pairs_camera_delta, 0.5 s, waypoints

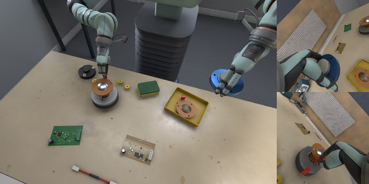R -142 -74 643, -6 74 67, -17 65 -74, 0, tips 13 31 105, 14 47 106, 5 38 53. L 250 -31 429, -3 58 82, 63 -63 47, 81, tips 13 9 104, 18 -89 104, 3 -87 106. Base. Camera 1353, 2 -57 -82

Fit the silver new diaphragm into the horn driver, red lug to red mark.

R: position x=+0 y=+8 z=+12 rotation rx=+0.0 ry=-0.3 rz=-0.4 thumb thumb_x=+1 thumb_y=+10 thumb_z=-4 index index_x=+2 index_y=-10 index_z=-3 middle middle_x=+0 middle_y=+0 middle_z=+0 | L: position x=+0 y=-1 z=+0 grip=-11 thumb thumb_x=+0 thumb_y=-33 thumb_z=+3 index index_x=+0 index_y=+22 index_z=+4 middle middle_x=+1 middle_y=+13 middle_z=+1 | base forward=+0 left=+0 turn_left=+0.0
